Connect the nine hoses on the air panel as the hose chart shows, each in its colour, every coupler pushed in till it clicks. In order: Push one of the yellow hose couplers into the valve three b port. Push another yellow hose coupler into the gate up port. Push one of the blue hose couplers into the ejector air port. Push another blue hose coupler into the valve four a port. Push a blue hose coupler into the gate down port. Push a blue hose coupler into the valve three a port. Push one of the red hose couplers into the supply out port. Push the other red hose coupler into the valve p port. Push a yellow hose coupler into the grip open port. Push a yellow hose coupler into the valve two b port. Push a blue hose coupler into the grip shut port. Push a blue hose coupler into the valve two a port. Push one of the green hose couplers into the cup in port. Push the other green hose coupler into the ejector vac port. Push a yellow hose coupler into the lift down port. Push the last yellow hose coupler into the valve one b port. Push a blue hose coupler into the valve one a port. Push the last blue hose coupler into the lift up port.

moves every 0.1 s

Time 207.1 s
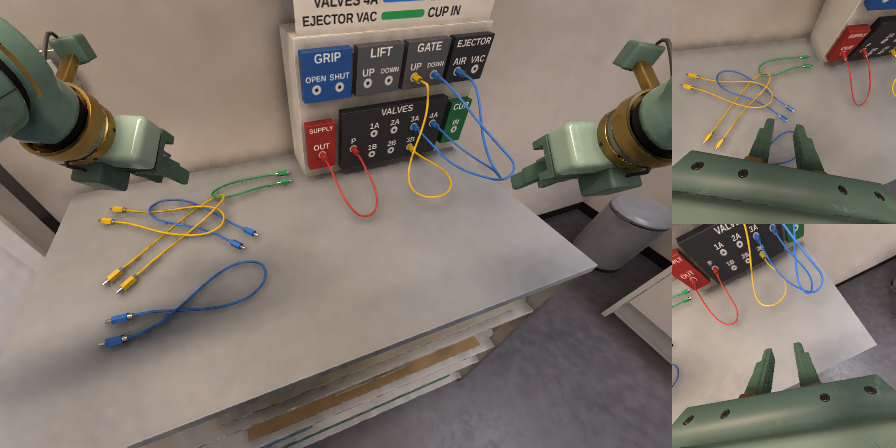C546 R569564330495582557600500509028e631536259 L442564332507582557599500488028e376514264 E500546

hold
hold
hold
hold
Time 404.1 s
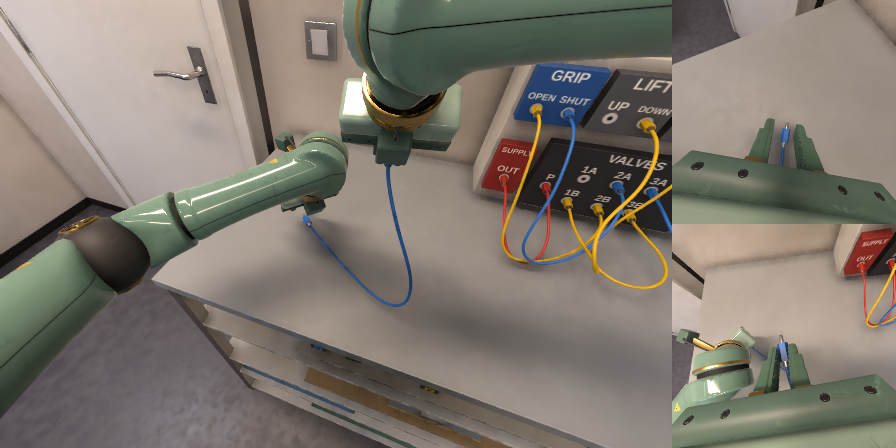C546 R518557333511582556598499481014e584509292 L483607363475582552591501542028e432569301 E500546

L511504499
L503501499
hold
hold
L500499500500499500500
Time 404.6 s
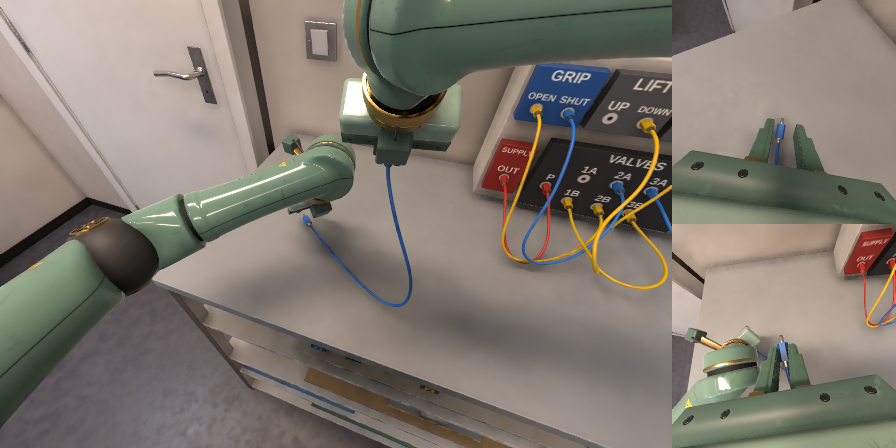C546 R518557333511582556598500481014e584509292 L485608363476582552591500542028e434569301 E500546

hold
L500499499
hold
L500502499
L500510499
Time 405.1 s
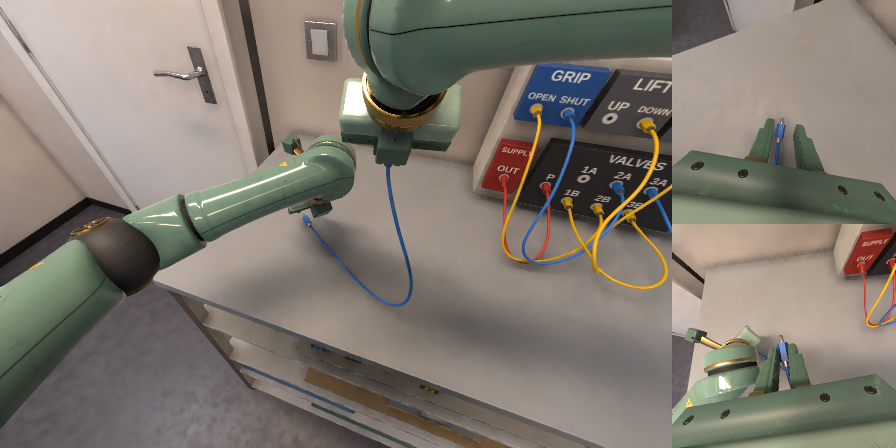C546 R518557333511582556598500481014e584509293 L485608363475582552590500543028e435569301 E500546

L500517498
L500518498500499500500
L500516499
L500514499
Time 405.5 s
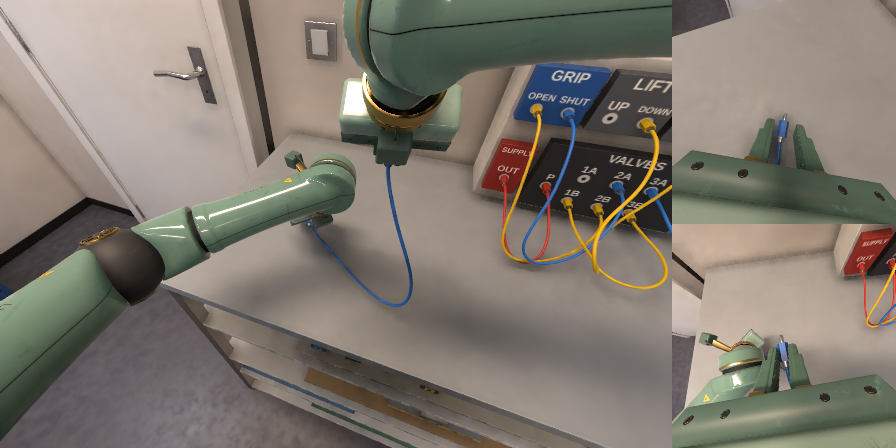C546 R518557333511582556598499481014e584509292 L485615363475582551590500544028e435573299 E500546

L500510499
L500505499
hold
hold
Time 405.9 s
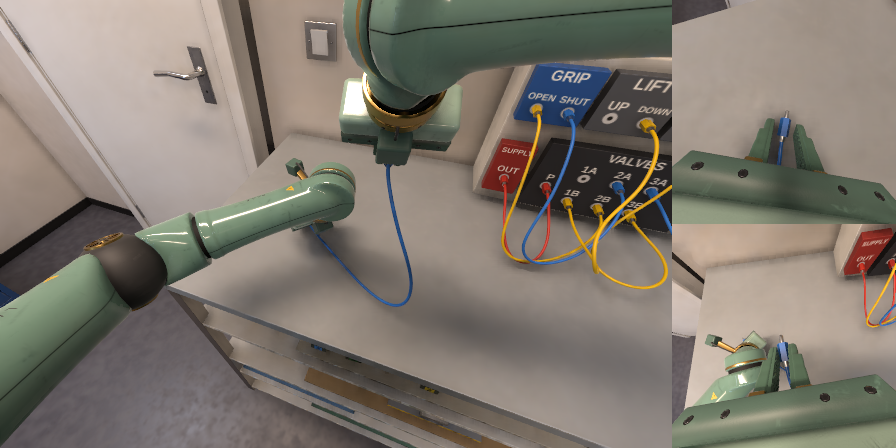C546 R518557333511582556598500481014e584509292 L485619363475582551590500544028e435574299 E500546

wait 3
L499499500
hold
hold
L500500500501500500472
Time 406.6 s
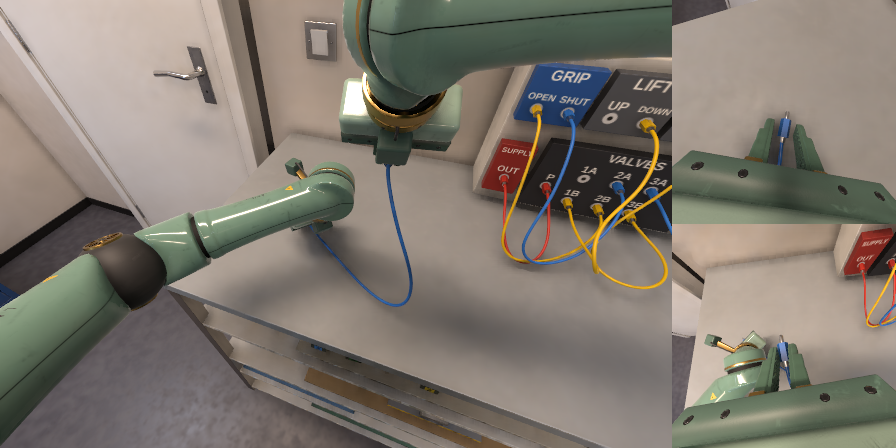C546 R518557333511582556598500481014e584509292 L484619363475582551590500544028e435574299 E500546

hold
hold
L500499499
hold
R502501499500499500500 L496490499500503500500
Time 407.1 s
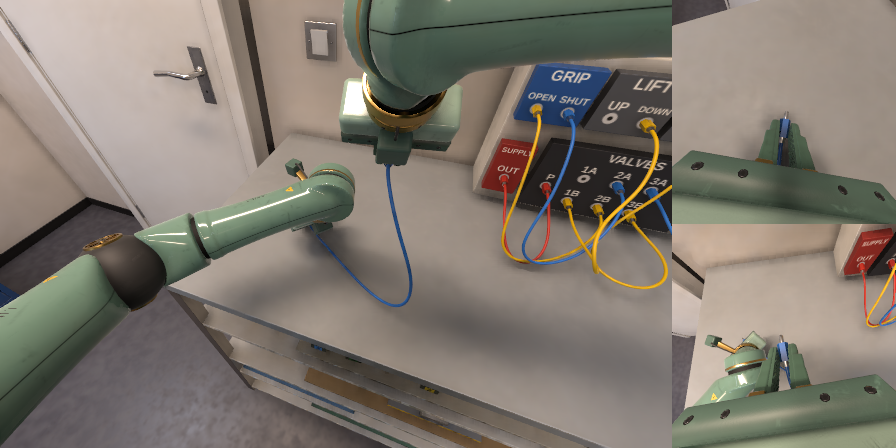C546 R518557333511582556598500482014e584509292 L484618363475582552590500543013e435574299 E500546

R505503498500497500500 L490477499500508500500
R507504496500495500500 L486465497499512500500
R509504496500495500500 L485458493499514500500
R510504496500495500500 L485455486500515500500e465481499
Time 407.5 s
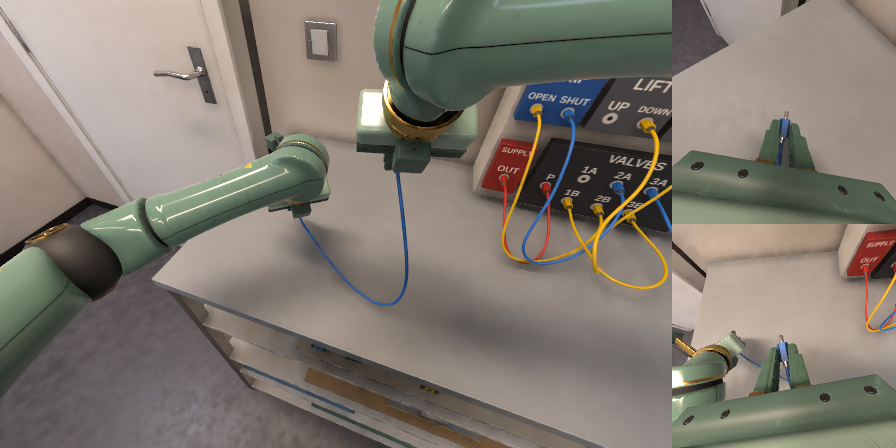C546 R522559332507582557599500489014e589512292 L478603361486582556597500525013e424570299 E500546

R510505497500494500500 L486456480500514500500
R509505497500494500500 L489458474499512500500
R509505496500494500500 L492460469499511501500
R509505496500495500500 L493461466500510501500
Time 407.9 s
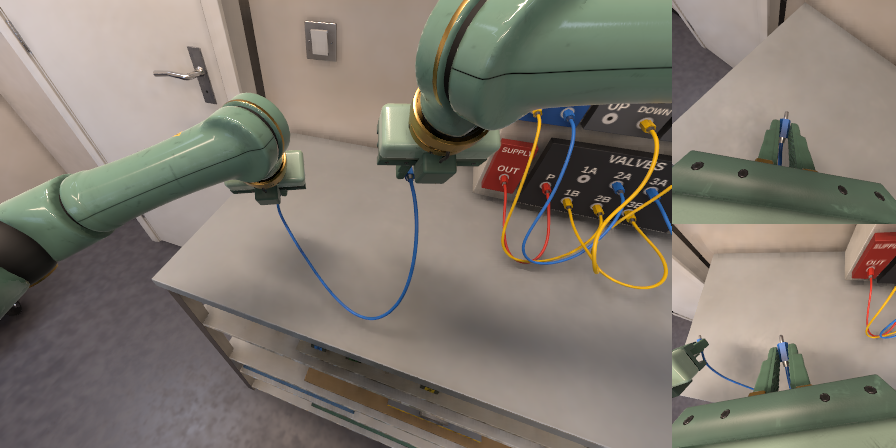C546 R526561331501582557600500498014e596517290 L473585349496581558600500507013e410561297 E500546

R509504497500495500500 L493462466499510500500
R508504497500495500500 L494465468499509500500
R507504497500495500500 L495468471499508501500
R507504497500496500500 L495472474499507501500
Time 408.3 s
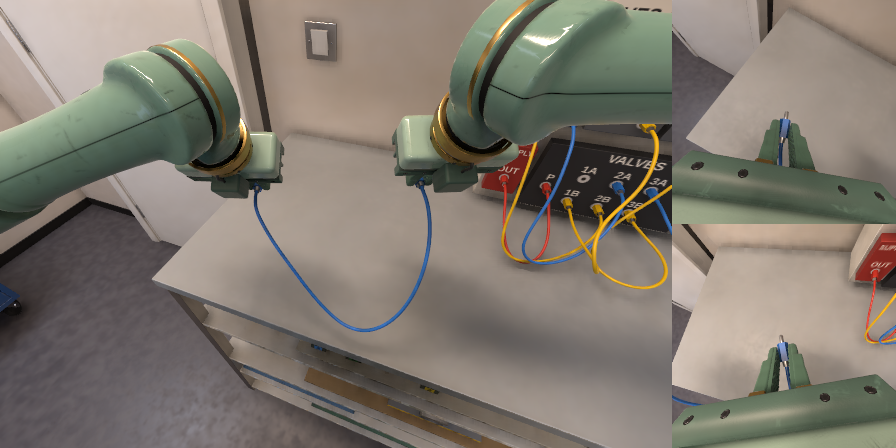C546 R529563330497582557600500505014e602521288 L471570336504581558600500493013e401550296 E500546

R507503497500496500500 L496476478499506500500
R505502498500497500500 L497483485499505500500
L499492493
hold
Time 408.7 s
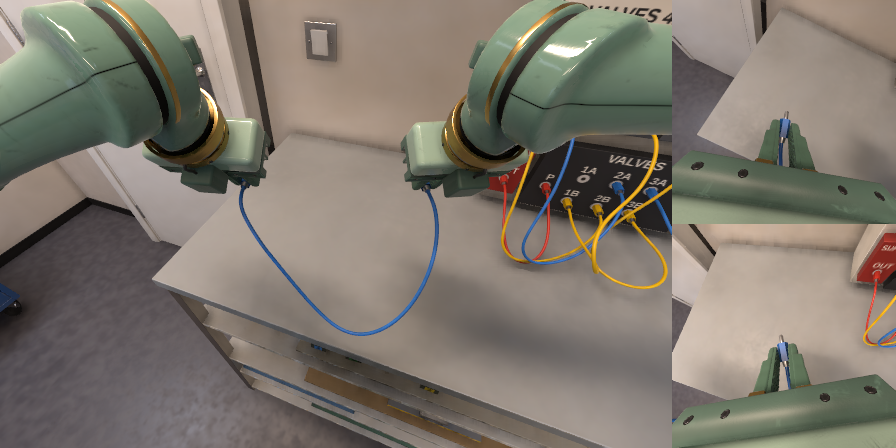C546 R531564330495582557600500509014e605523287 L469564330507582557599500488013e398544294 E500546

hold
hold
hold
hold
hold
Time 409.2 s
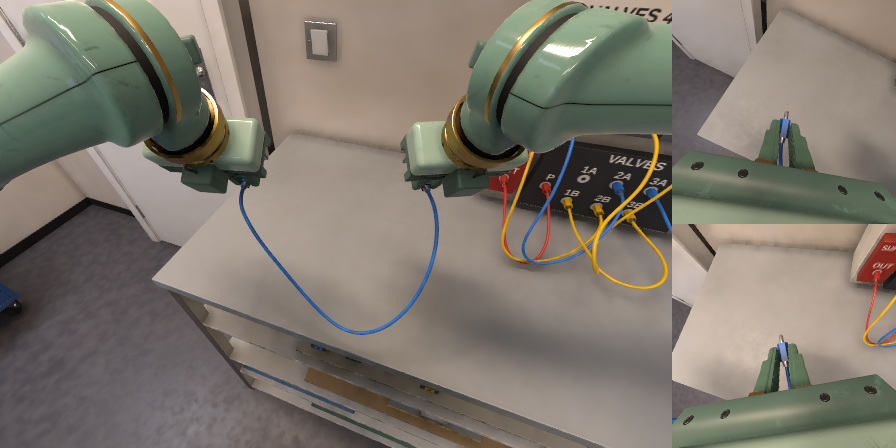C546 R531564330495582557600500509014e605523287 L469564330507582557599500488013e398544294 E500546

hold
hold
B500497497
B500486488
B500472475
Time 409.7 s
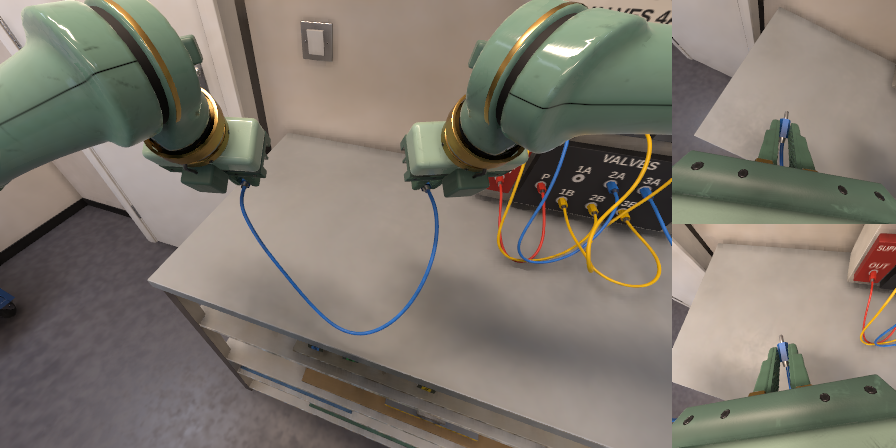C546 R531564329496582557600499508014e607523287 L470564330508582557599499488013e400544294 E500546

B500461465
B500456460
B500456460
B501463467
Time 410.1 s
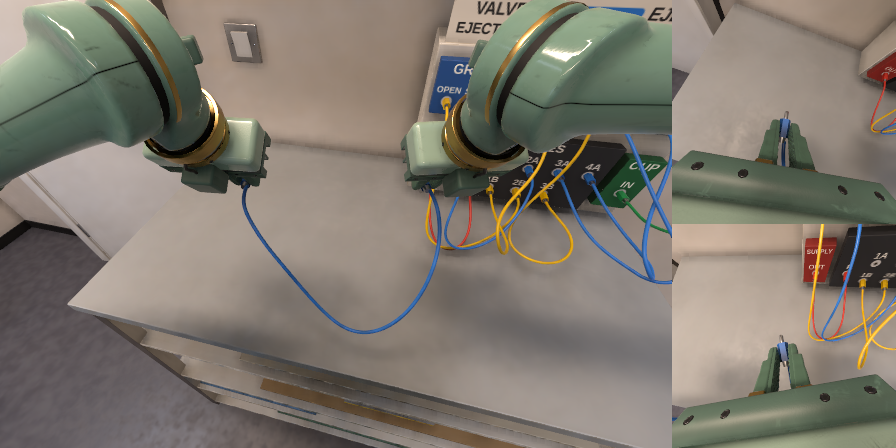C546 R531564330495582557600500509014e609523285 L469564330507582557599500488013e401544295 E500546

B501475478
B500487489
B502487488
B505475477
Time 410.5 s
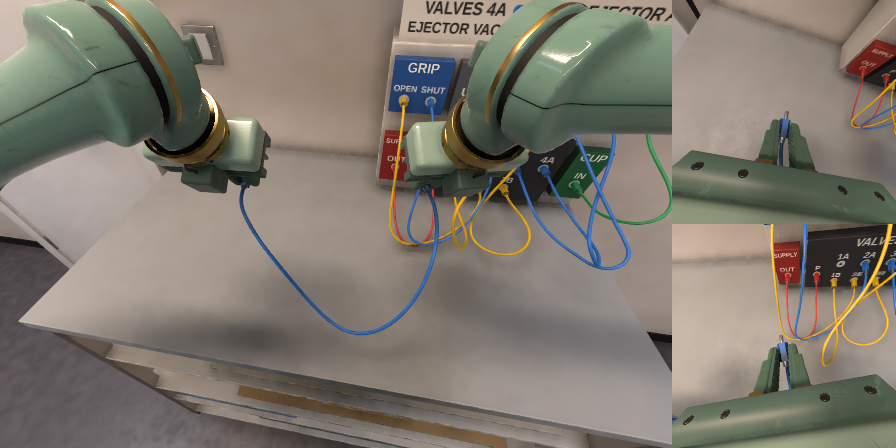C546 R531564330496582557600499509014e607523287 L470564330507582557599500488013e399544294 E500546

B507462466
B508453458
B508454458
B507462465
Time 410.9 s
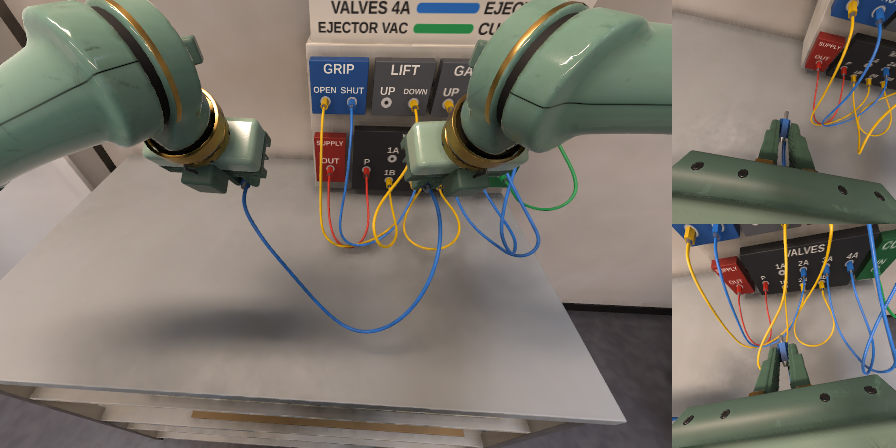C546 R531564330495582557600500509014e604523286 L469564330506582557599501488013e397544294 E500546

B504475477
hold
hold
hold
